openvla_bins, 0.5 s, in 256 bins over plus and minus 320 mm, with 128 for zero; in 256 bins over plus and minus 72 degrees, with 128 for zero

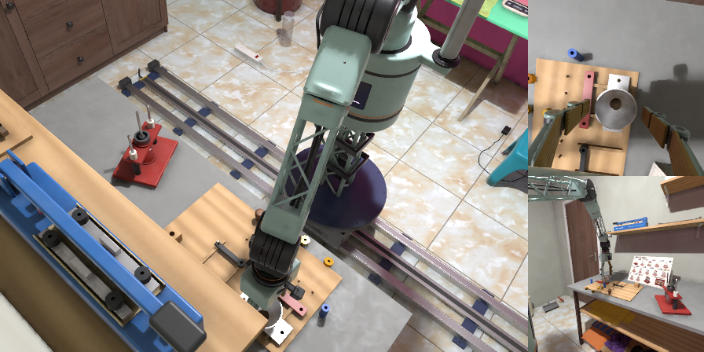R -1 343 1219, -7 59 81, -65 59 -48, 125. Camera 1262, 7 -59 -80

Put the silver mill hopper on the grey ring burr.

128 129 129 128 128 128 131
